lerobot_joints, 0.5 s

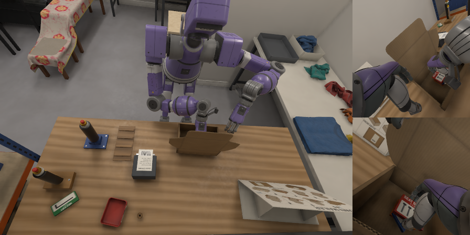R joints 59 1 -64 106 -6 -104 65, 429 96 54, 1 0 -100, 100 -5 1, 50, tips 15 11 124, 21 76 125, 4 76 125, -12 76 122. L joints 48 78 -17 139 68 -68 29, 403 231 201, 0 0 -100, -91 42 0, 64, tips 15 -7 124, 21 -86 125, 4 -87 126, -12 -87 122. Torso joints 419. Base. Camera 842 -153 937, -53 11 -84, 1 99 12
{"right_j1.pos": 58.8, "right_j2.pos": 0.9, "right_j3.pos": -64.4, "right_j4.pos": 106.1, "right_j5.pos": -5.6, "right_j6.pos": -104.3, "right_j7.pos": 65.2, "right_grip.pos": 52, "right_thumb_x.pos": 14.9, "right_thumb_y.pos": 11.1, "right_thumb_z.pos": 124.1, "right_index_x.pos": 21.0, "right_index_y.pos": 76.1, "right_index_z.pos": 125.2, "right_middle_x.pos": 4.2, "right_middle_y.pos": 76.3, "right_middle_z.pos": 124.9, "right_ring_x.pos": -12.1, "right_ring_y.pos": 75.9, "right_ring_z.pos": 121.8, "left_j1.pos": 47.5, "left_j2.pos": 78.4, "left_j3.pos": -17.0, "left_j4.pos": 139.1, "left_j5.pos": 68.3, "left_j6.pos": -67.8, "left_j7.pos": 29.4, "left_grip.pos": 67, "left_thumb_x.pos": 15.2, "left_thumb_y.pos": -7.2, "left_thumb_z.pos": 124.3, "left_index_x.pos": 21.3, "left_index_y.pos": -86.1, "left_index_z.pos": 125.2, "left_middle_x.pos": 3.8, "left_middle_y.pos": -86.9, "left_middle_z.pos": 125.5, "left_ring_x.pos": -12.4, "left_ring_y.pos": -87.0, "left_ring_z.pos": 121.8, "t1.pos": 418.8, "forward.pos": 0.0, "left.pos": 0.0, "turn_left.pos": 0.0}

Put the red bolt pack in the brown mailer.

{"right_j1.pos": 57.7, "right_j2.pos": 1.6, "right_j3.pos": -64.9, "right_j4.pos": 105.1, "right_j5.pos": -6.4, "right_j6.pos": -102.0, "right_j7.pos": 65.8, "right_grip.pos": 58, "right_thumb_x.pos": 14.9, "right_thumb_y.pos": 8.0, "right_thumb_z.pos": 124.2, "right_index_x.pos": 21.0, "right_index_y.pos": 79.5, "right_index_z.pos": 125.4, "right_middle_x.pos": 4.2, "right_middle_y.pos": 79.6, "right_middle_z.pos": 125.1, "right_ring_x.pos": -12.2, "right_ring_y.pos": 79.1, "right_ring_z.pos": 121.9, "left_j1.pos": 47.5, "left_j2.pos": 78.4, "left_j3.pos": -17.0, "left_j4.pos": 139.1, "left_j5.pos": 68.3, "left_j6.pos": -67.8, "left_j7.pos": 29.4, "left_grip.pos": 67, "left_thumb_x.pos": 15.3, "left_thumb_y.pos": -7.0, "left_thumb_z.pos": 124.3, "left_index_x.pos": 21.2, "left_index_y.pos": -86.2, "left_index_z.pos": 125.2, "left_middle_x.pos": 3.8, "left_middle_y.pos": -87.0, "left_middle_z.pos": 125.6, "left_ring_x.pos": -12.6, "left_ring_y.pos": -87.2, "left_ring_z.pos": 121.8, "t1.pos": 418.8, "forward.pos": 0.0, "left.pos": 0.2, "turn_left.pos": 0.0}
